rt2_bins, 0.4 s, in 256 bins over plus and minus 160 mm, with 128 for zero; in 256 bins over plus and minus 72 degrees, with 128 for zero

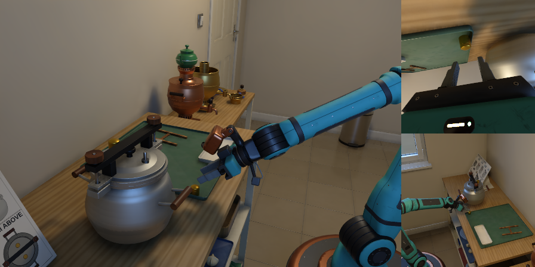R 603 172 79, 80 7 -59, -9 100 0, 44. Camera 414 994 601, 22 -88 -42, -97 -26 4

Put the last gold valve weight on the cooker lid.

0 140 129 105 128 128 128 153
